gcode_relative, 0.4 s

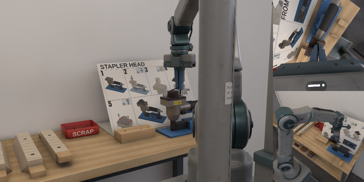R 464 -193 179, -1 0 -100, -85 -52 1, 3. Camera -392 457 355, 87 -47 -18, -48 -88 -3

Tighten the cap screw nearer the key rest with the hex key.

G91 G1 X1.2 Y1.7 Z0.1 A0.0 B0.1 C-12.7 S0.3
